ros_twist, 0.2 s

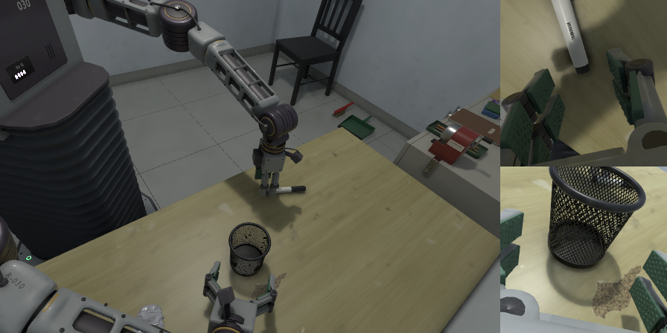R 698 -295 57, 5 92 -38, 100 -5 0, 112. L 714 5 49, 0 0 -100, 32 -95 0, 56. Camera 693 -564 681, -4 70 -71, 98 16 10

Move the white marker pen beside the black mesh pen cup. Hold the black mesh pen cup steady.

right_twist: {linear: {x: -0.003, y: 0.104, z: -0.045}, angular: {x: 0.00, y: 0.01, z: -0.04}}
right_gripper: {position: 0.112}
left_twist: {linear: {x: 0.000, y: -0.003, z: -0.054}, angular: {x: 0.04, y: -0.02, z: 0.00}}
left_gripper: {position: 0.049}
